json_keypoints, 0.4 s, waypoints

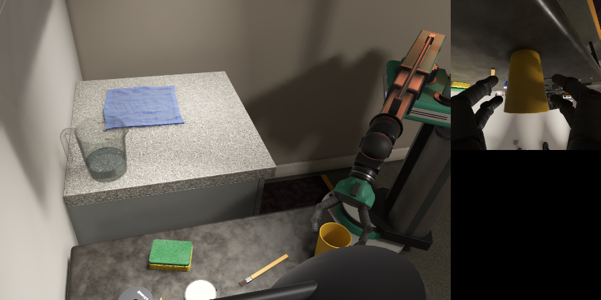R 292 908 870, 20 76 -62, -97 25 0, 82, tips 18 -50 147, 18 48 147, -18 48 147, -18 -47 146. Camera 416 1502 1559, 20 -75 -63, -95 -30 6
{"arm": {"points": [268.0, 816.4, 944.2, 341.4, 894.8, 870.1, 242.4, 920.9, 870.4], "thumb": [18.4, -50.2, 146.8], "index": [18.4, 48.2, 146.5], "middle": [-18.4, 48.2, 146.5], "ring": [-18.4, -47.3, 146.4]}}

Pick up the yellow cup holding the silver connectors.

{"arm": {"points": [271.2, 827.6, 944.5, 338.7, 907.7, 870.6, 251.5, 930.7, 870.8], "thumb": [18.4, -44.8, 146.8], "index": [18.4, 40.4, 146.5], "middle": [-18.4, 40.4, 146.5], "ring": [-18.4, -39.5, 146.4]}}
